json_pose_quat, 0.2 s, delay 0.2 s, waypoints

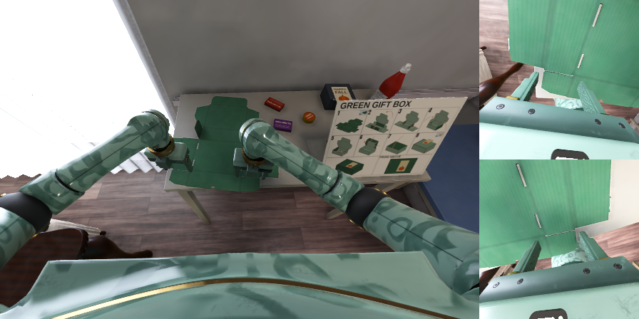R 408 -44 34, 1 3 -100, -13 -99 -3, 76. L 440 201 35, 0 -4 -100, -13 -99 3, 76. Base. Camera 150 -1 583, 50 -1 -87, -2 -100 0
{"right": {"position": [0.408, -0.044, 0.034], "rotation": [0.014, -0.998, 0.067, -0.006], "gripper": 0.076}, "left": {"position": [0.440, 0.201, 0.035], "rotation": [0.018, 0.998, -0.065, 0.002], "gripper": 0.076}, "base": [0.000, 0.000, 0.000]}

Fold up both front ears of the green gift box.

{"right": {"position": [0.400, -0.043, 0.020], "rotation": [0.020, -0.998, 0.067, -0.003]}, "left": {"position": [0.431, 0.200, 0.020], "rotation": [0.019, 0.998, -0.065, -0.002]}}
